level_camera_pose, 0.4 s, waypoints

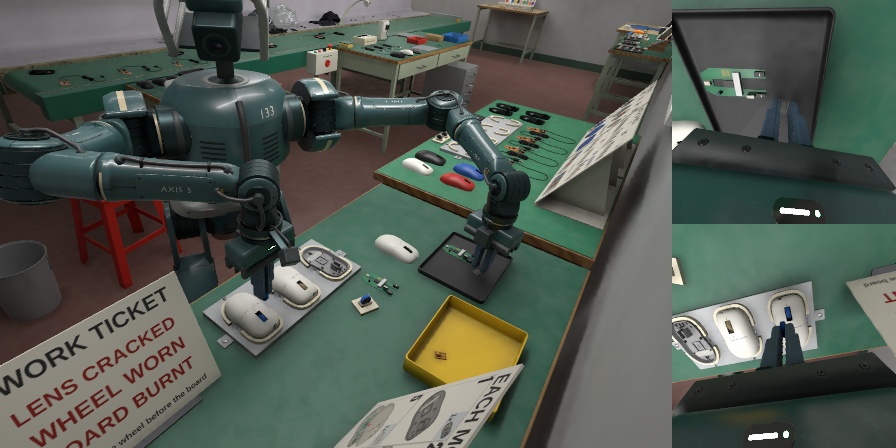R -95 497 500, -1 100 0, -62 -1 -78, 6. L 376 575 691, 0 100 0, 61 0 -79, 12. Base. Camera 601, 4 57 82, 100 -7 0
R476624375499600500438499422006 L594644423500600500561500421012 B500500500

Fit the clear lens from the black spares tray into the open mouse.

L594646423500600500561500421012
